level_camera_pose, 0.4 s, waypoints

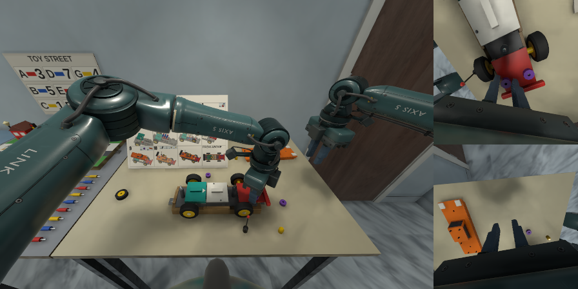R 317 302 363, 0 100 1, 15 1 -99, 27. L 115 371 268, 0 100 0, 58 0 82, 25. Base. Head 0 35. Camera 437, 0 57 82, 100 0 0
R579576341500600501515501401027 L529593317500600500558500582025 B500500500 E500500

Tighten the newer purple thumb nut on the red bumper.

L529593317500600500598500519011 E501500
